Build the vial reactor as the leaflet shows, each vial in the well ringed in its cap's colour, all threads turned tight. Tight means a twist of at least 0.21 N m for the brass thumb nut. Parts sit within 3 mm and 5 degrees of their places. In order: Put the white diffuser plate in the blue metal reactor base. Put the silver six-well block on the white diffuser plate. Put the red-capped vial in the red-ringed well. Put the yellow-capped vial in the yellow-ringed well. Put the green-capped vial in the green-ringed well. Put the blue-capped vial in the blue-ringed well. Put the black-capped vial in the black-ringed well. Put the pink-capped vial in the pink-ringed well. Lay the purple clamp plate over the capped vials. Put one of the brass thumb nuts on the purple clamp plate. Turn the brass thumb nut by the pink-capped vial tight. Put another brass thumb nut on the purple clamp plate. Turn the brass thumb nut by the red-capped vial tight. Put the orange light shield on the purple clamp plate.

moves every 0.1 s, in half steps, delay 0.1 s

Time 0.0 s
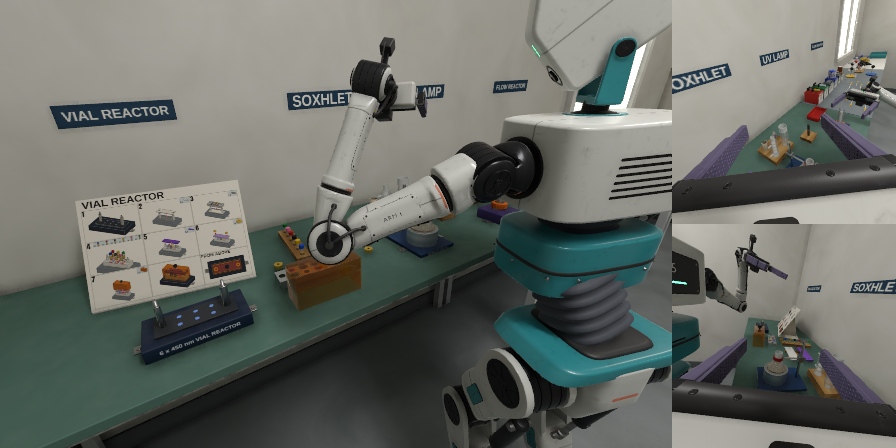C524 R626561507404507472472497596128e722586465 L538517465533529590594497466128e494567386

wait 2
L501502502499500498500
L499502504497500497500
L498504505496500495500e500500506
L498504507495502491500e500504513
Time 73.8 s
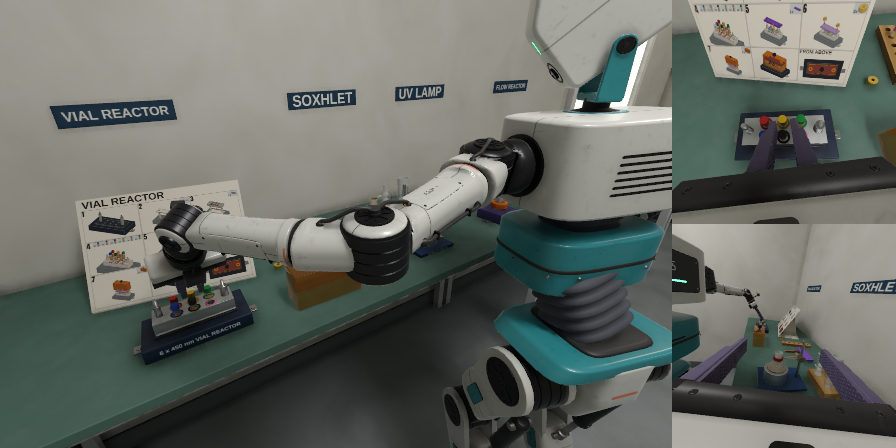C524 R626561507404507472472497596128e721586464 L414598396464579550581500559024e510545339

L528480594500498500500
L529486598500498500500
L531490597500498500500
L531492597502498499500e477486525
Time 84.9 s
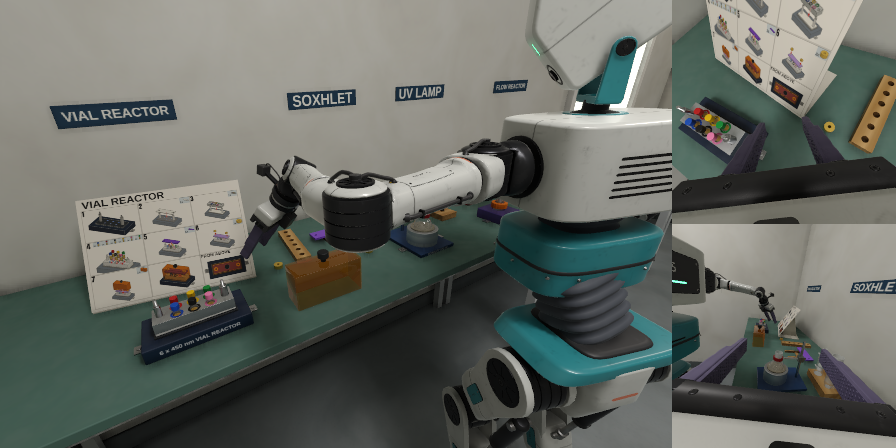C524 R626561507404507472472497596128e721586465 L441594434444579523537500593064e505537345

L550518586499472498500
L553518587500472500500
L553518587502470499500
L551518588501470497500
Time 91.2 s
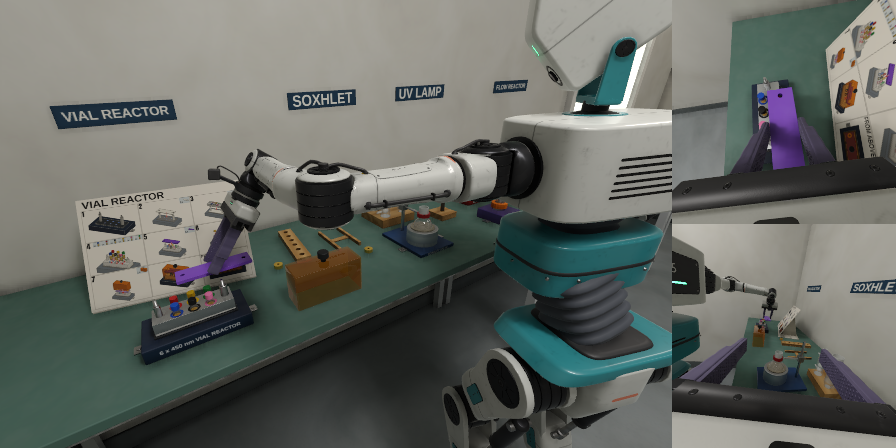C524 R626561507404507472472497596128e721587465 L419593406449581471450500587050e494537362

L466510446
L481520471
L491514488
hold
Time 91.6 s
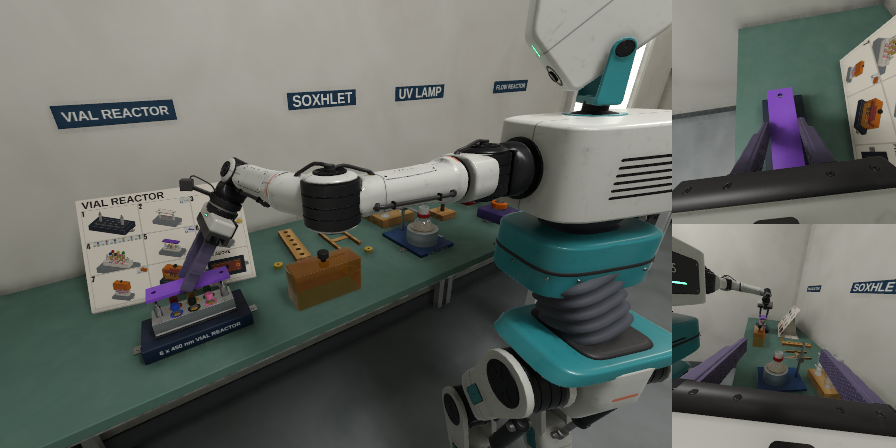C524 R626561507404507472472498596128e721587465 L411595393449581471450500587050e496536358

hold
hold
hold
L501502502
L501506502501500502500
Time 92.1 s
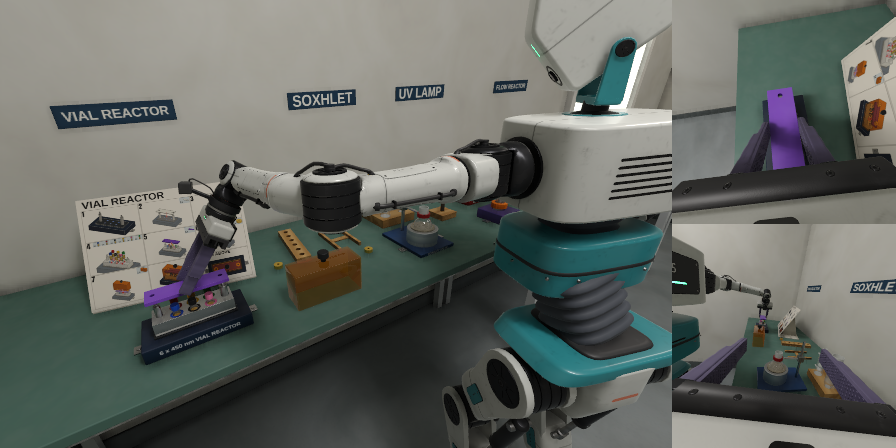C524 R626561507404507472472498596128e721587465 L410596393449581471450500587050e496536358

L501510502
L502514499
L502518499502500499500
L500520500
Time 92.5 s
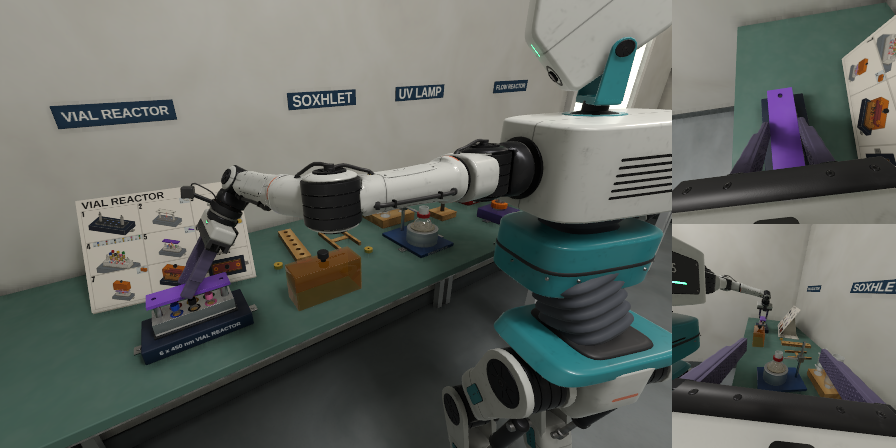C524 R626561507404507472472498596128e721587465 L410599393448581471450499587050e496536358

L500512500
hold
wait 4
L501500502
hold
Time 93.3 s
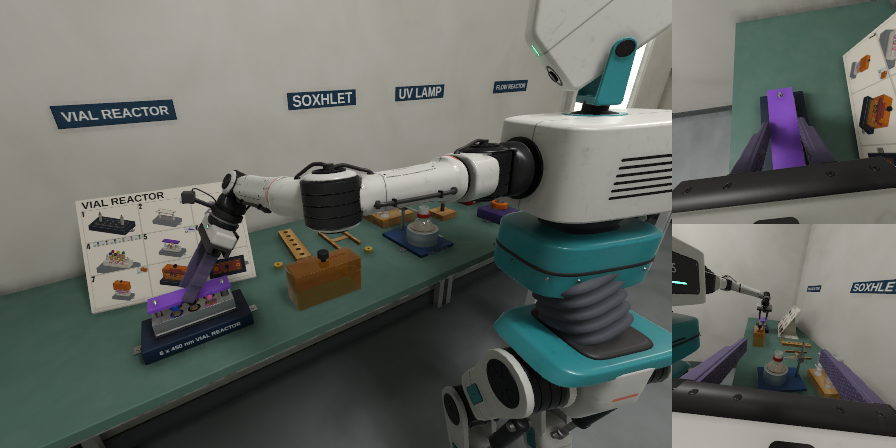C524 R626561507404507472472498596128e721587465 L410601393448581471450499587050e496536358

hold
hold
L500502500500500500510
hold
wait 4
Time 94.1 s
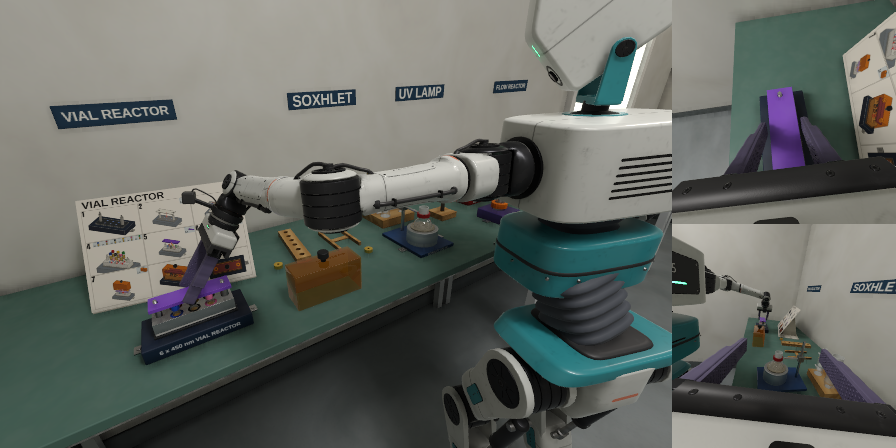C524 R626561507404507472472498596128e721587465 L411601393449581471450499587060e496536358

L501488502
L503468503e501506496
L523460515502498495500
L550464537505496490500
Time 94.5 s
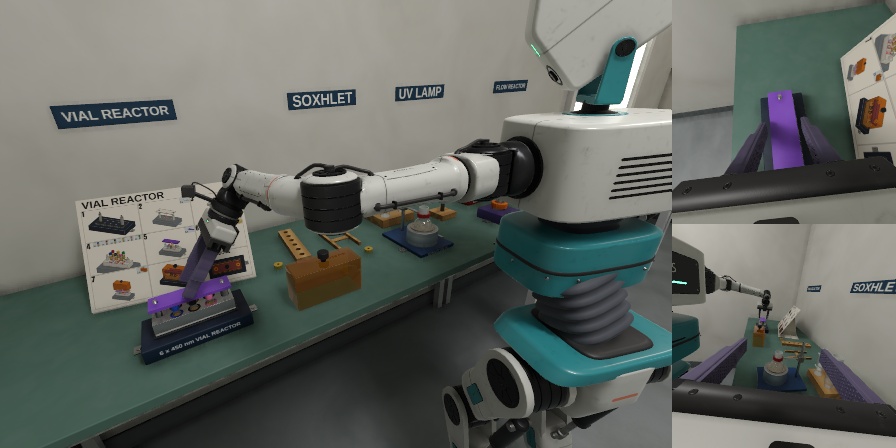C524 R626561507404507472472497596128e721587465 L411596394449581472450499586060e496537358

L571474555505496490480
L580488563507496489500
L583500564507496489500
L585506565506494487500e490506519
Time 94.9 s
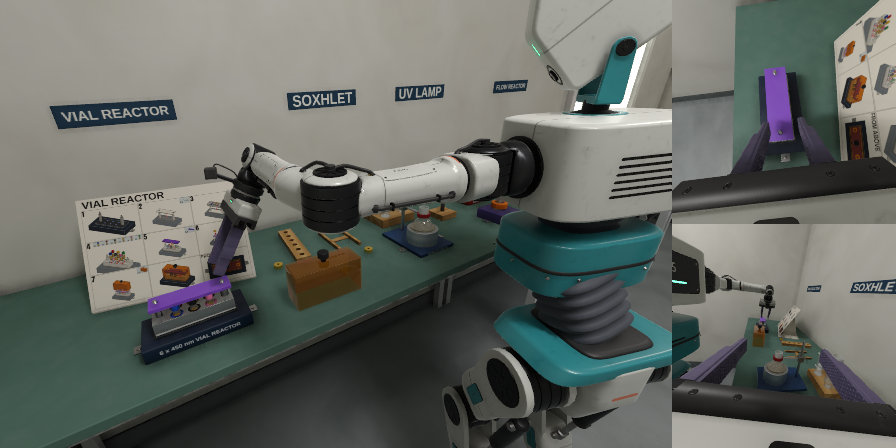C524 R626561507404507472472498596128e721586465 L427592406456586474447498585040e496537359

L585510565506494487500e490506525
L583512566506496487500e487504528
L584514563508496487500e489502527
L585516565509496488500e487502530
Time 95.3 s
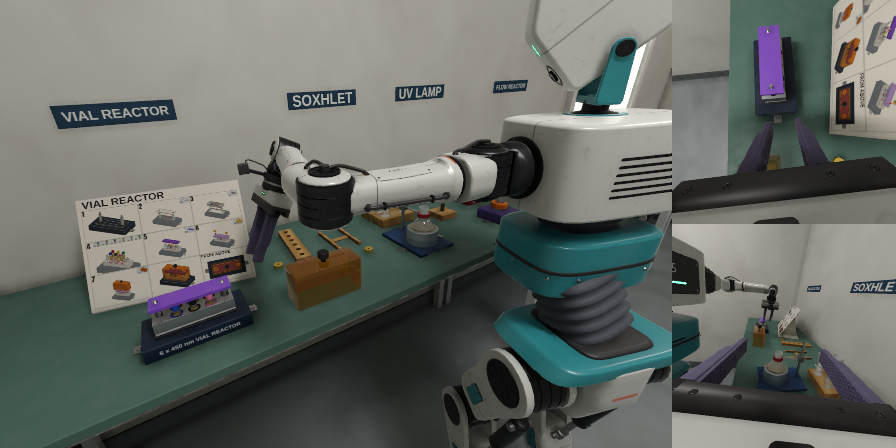C524 R626561507404507472472498596128e721587465 L446594421465591477444499583040e494538364

L583518566509496488500
L583518564508496487500
L583518564506496487500
L583518564507496489500
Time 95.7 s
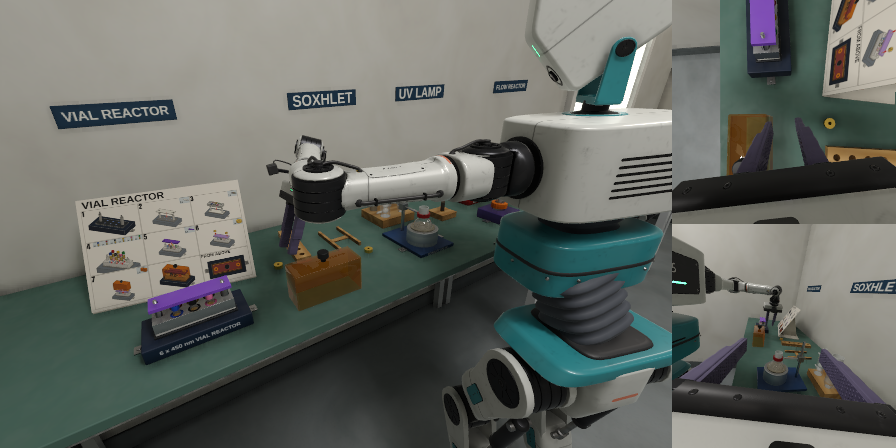C524 R626561507404507472472498596128e721587465 L464598435473595482442499581040e491538371

L583520564509496488500
L583520564509494488500
L583522564509496488500
L581522564509496488500
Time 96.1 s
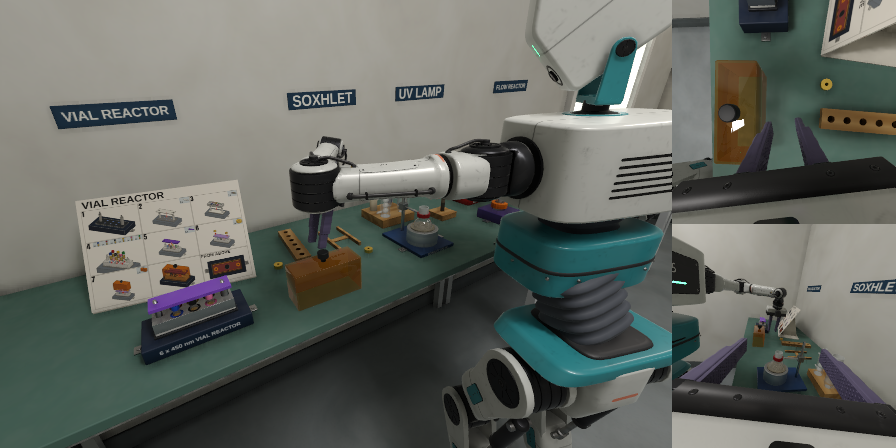C524 R626561507404507472472497596128e721587465 L483602449481597486439499579040e489538382

L583522564509496488500
L583524564509496488500e497500556
L581528564510496488500e500500558
L579530565510496488500e504504558
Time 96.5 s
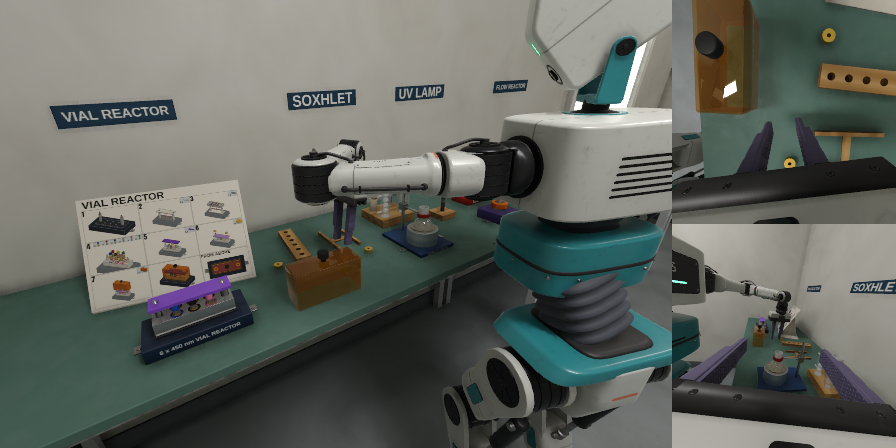C524 R626561507404507472472497596128e721586465 L501607463490599492436500577040e488539395

L577534559509496488500e507506559
L571538555509496490500e508508552
L554540542508496493500e507512538
L532540524506498494500e505514519
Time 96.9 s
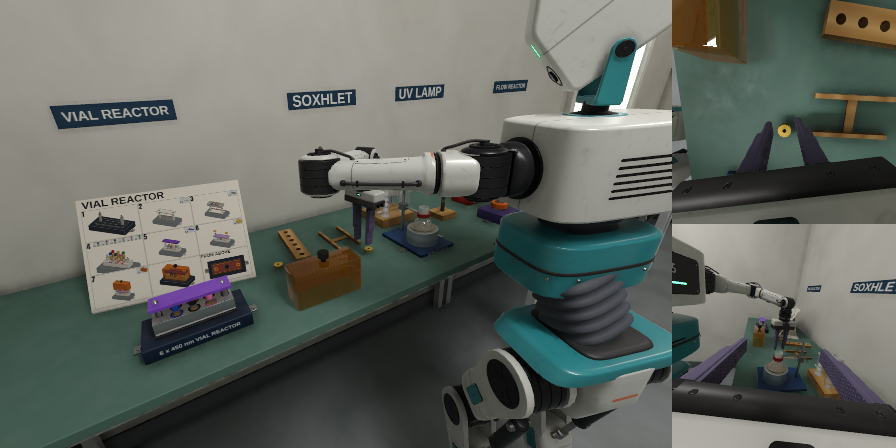C524 R626561507404507472472498596128e721587465 L517615476497600498434500575040e489540407

L515530512e502514506
Le500504500
L500502500
hold
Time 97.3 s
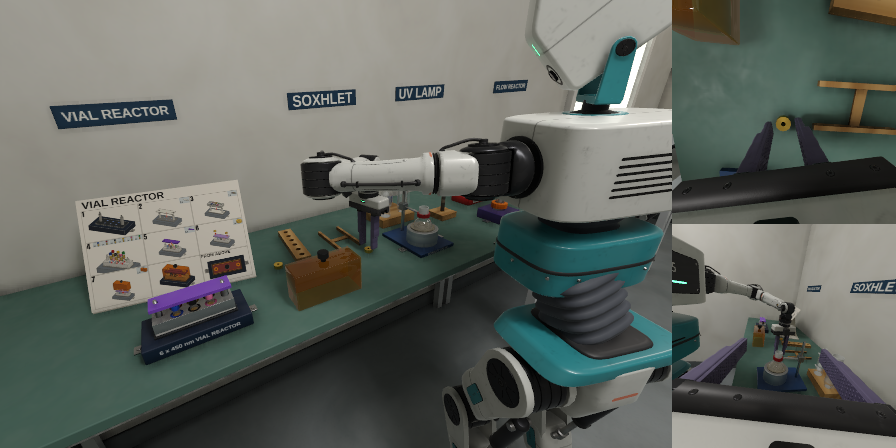C524 R626561507404507472472497596128e721586465 L520620478500600500433500574040e490542411

hold
hold
L502508499
L502516499
L500520500
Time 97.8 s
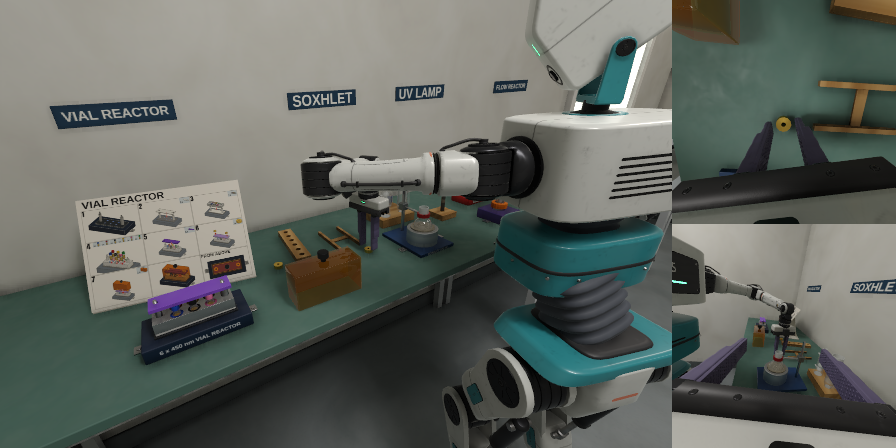C524 R626561507404507472472498596128e721587465 L521622478500600500433500575040e490542410

L500520500500500500492
L500516500
L500510500
hold
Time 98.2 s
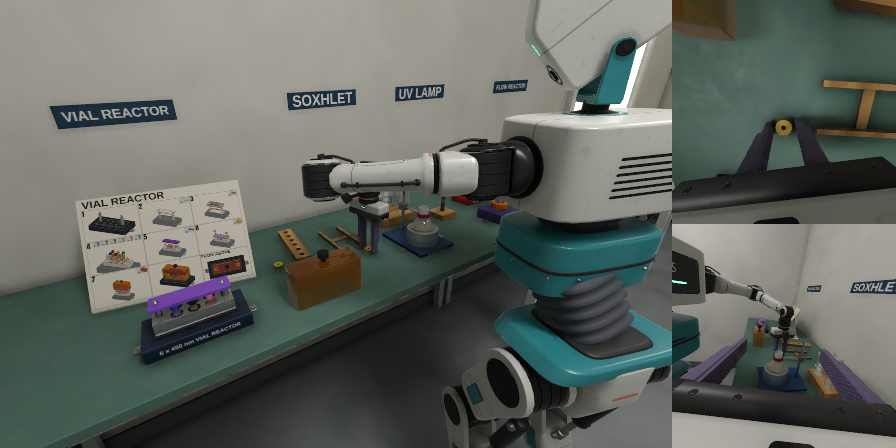C524 R626561507404507472472498596128e721587465 L521625478500600500433500575040e490543411

L499502498500500500492
hold
L500500500500500500492
hold
L500500500
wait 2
L495478498500494500500
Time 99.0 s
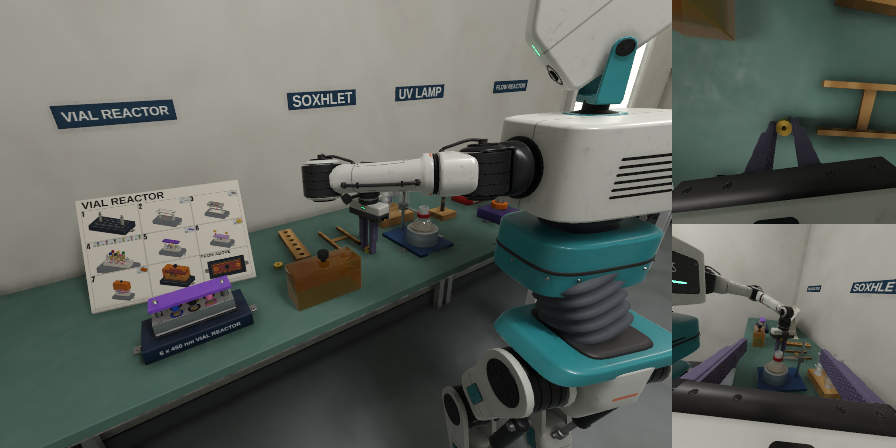C524 R626561507404507472472498596128e721587465 L521626478500600500433500575027e490544411

L488456490500488500500
L466444472500480500500
L442442453500470500500
L428450441499466498500
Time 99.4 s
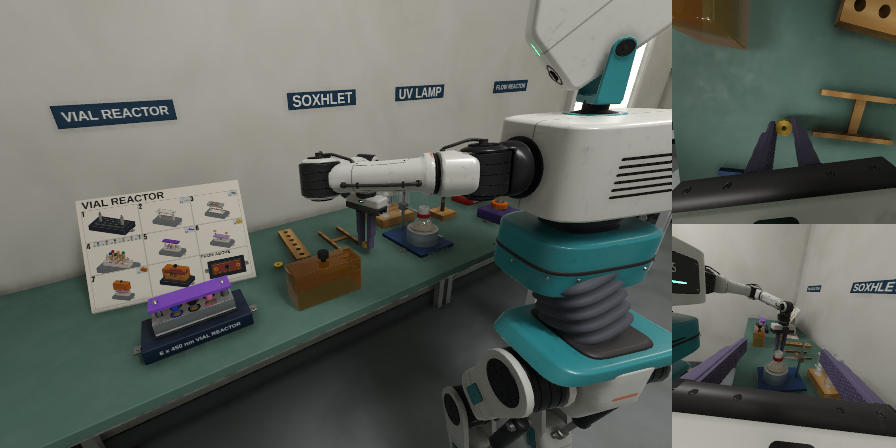C524 R626561507404507472472498596128e721587465 L517618475499600500427499568027e489541406

L423458439500466500500
L420466437498466501500
L419470434498466501500
L417474434498466501500
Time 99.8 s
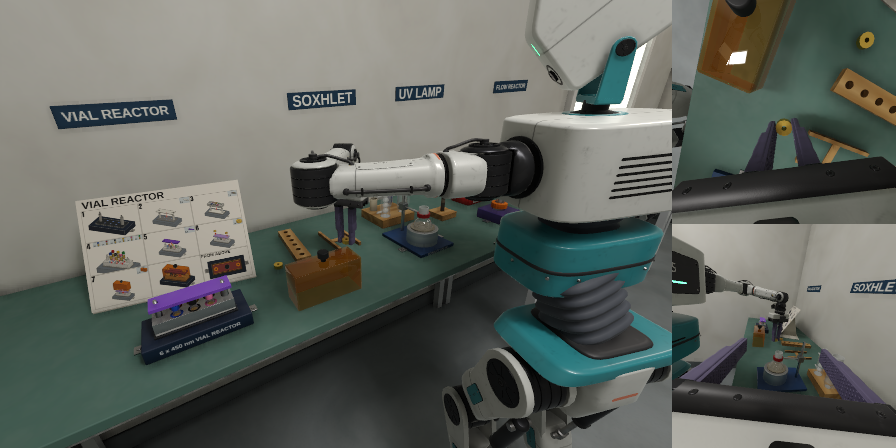C524 R626561507404507472472498596128e721587465 L500608462500600501412500547027e488538387

L419476434500466500500
L419478434500466500500
L417480434498466501500e512500451
L417480434498466501500e511504460
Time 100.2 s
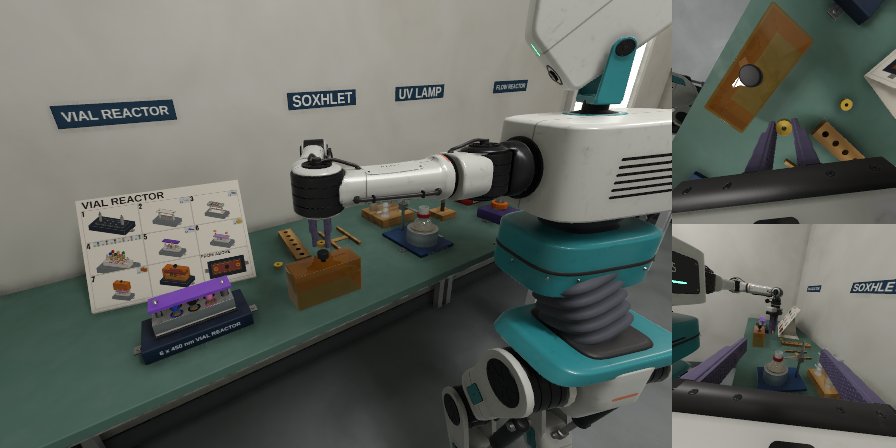C524 R626561507404507472472498596128e721587465 L482603447501600501402500522027e491537372

L416482433499466503500e510504462
L416482433499466503500e513502470
L416482433498466501500
L416484433498466501500
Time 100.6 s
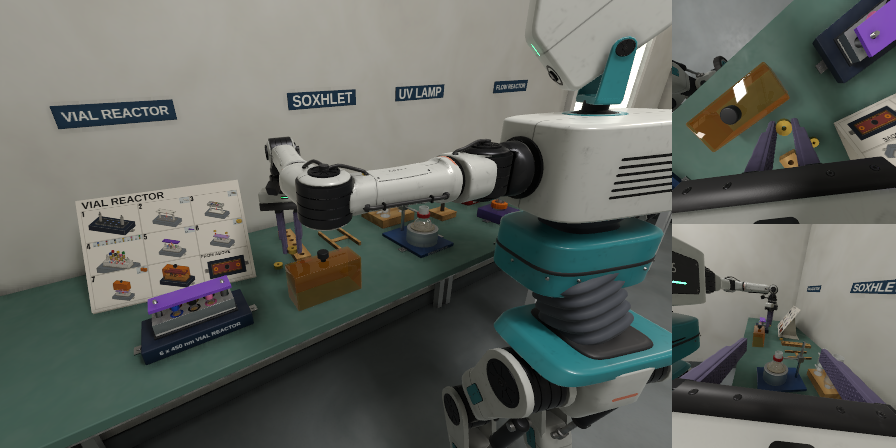C524 R626561507404507472472497596128e721587465 L463598432500600500400500496027e494538364

L417486434499466503500
L417486434501466502500
L418488432501466502500
L419492434499468503500
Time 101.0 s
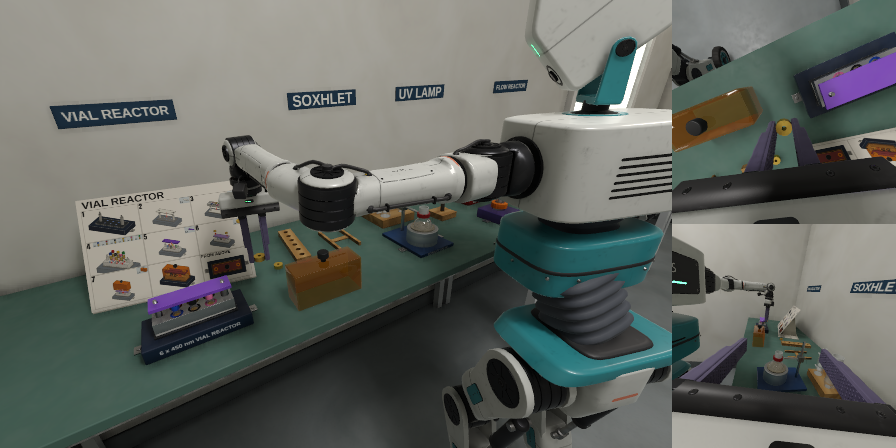C524 R626561507404507472472498596128e721587465 L445595417501600500405501470027e494537362

L425496440498470501500e489504523
L445506458498478501500
L466516476499486503500
L484512491
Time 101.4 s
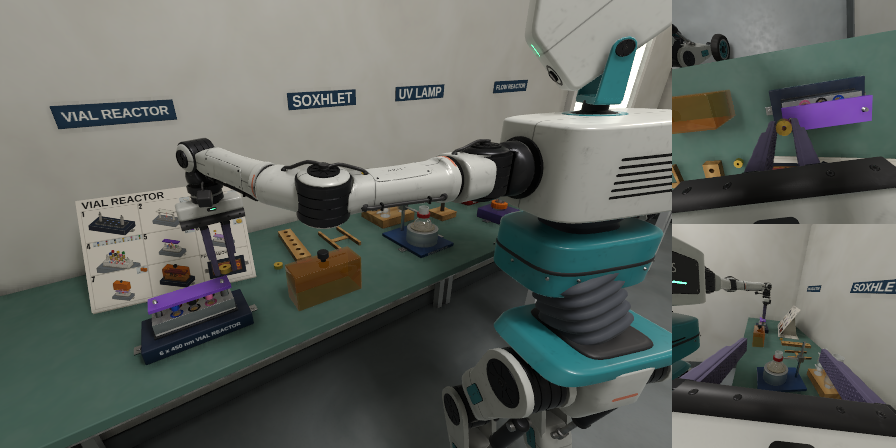C524 R626561507404507472472498596128e721587465 L429595404501600501414501449027e493537366

L495504498499498503500
hold
hold
L501504502
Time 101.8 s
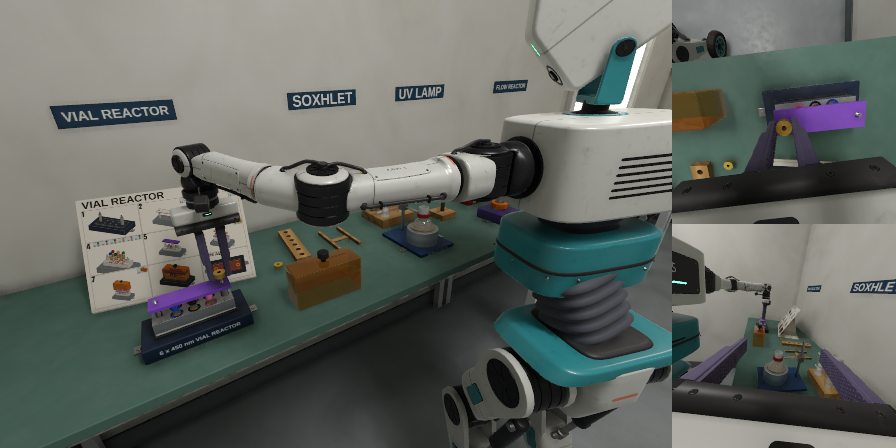C524 R626561507404507472472498596128e721587465 L427596403500600500415499447027e493537366

L503508501
L503510501
L500510500
hold
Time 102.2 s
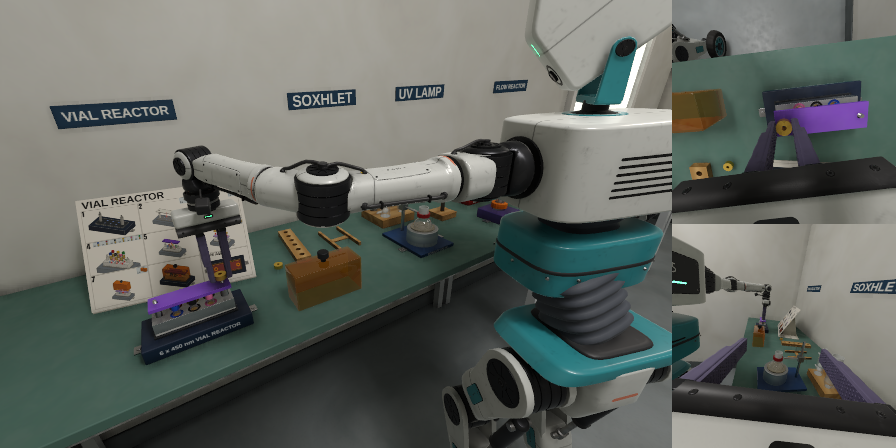C524 R626561507404507472472498596128e721587465 L428598403500600500415499447027e493537366

hold
L500502500500544500500
L500502500499588498500
L500502500499604498500
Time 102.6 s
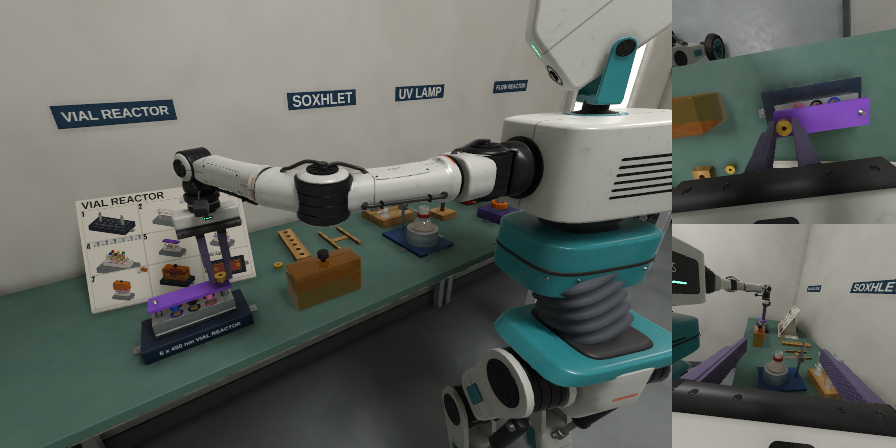C524 R626561507404507472472497596128e721587465 L427598403500600500409500459027e493537366

L500502500500604500500e499502498
L500502500502604499500
L500502500500604500500
L500502500500604500500
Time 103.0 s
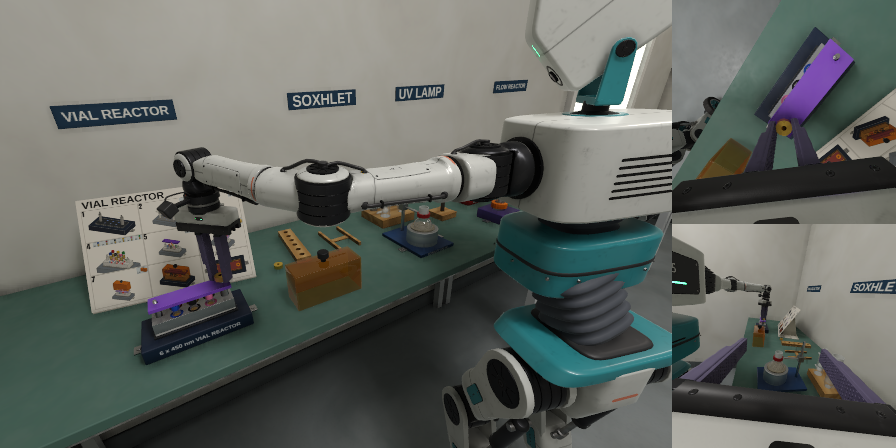C524 R626561507404507472472498596128e721587465 L428598403500600500407500536027e493537366

Re499500498 L500500500500606500500e499506503
L500500500500606500500
L500500500500604500500
L500500500500604500500
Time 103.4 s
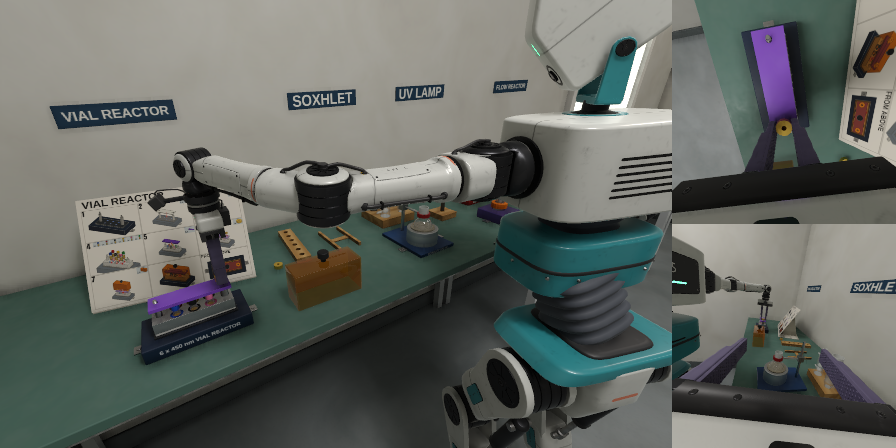C524 R626561507404507472472497596128e721587465 L428598403500600500461500592027e493537366

L498500501500604500500
L498500501500604500500
L499500503500604500500e498504501
L499500503500604500500
